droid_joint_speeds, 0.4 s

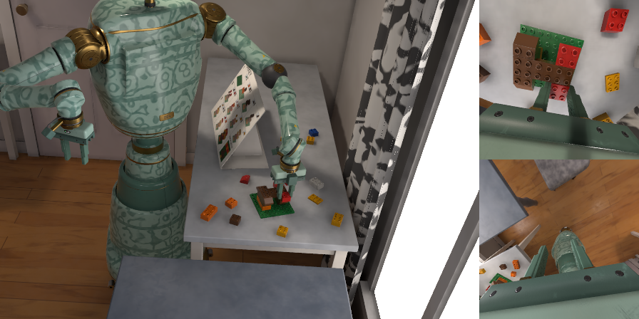R joints -9 77 22 133 133 -131 -41, 303 -399 310, 0 0 -100, -81 -59 0, 45. L joints 71 23 -92 51 101 -79 32, 564 228 65, 0 0 -100, 36 93 0, 30. Torso joints 376. Base. Camera 1536 -829 1265, -61 52 -60, 61 79 7

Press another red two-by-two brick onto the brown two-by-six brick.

[0.02, 0.01, -0.02, -0.01, -0.01, 0.02, -0.01, 0.59, -0.02, -0.04, 0.01, -0.08, -0.01, 0.03, -0.06, 0.81, -0.001, 0.000, 0.000, 0.000]
